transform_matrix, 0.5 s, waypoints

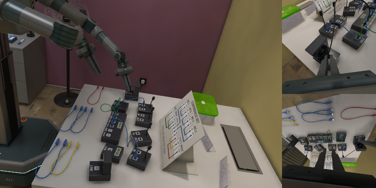R 572 -152 288, 56 -20 -80, 34 94 0, 24. L 778 91 60, 41 -48 -77, -76 -65 0, 10. Base. Camera 755 -1450 949, 6 86 -51, 99 2 15
right matrix: -0.757 0.337 0.559 0.572 0.269 0.942 -0.203 -0.152 -0.595 -0.003 -0.804 0.288; gripper: 0.024
left matrix: 0.500 -0.761 0.413 0.778 -0.587 -0.649 -0.484 0.091 0.637 0.000 -0.771 0.060; gripper: 0.010
base: 0.000 0.000 0.000

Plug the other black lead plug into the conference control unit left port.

right matrix: -0.758 0.337 0.558 0.574 0.269 0.942 -0.203 -0.152 -0.594 -0.004 -0.805 0.287
left matrix: 0.505 -0.761 0.407 0.778 -0.591 -0.649 -0.479 0.090 0.629 0.001 -0.778 0.059; gripper: 0.021
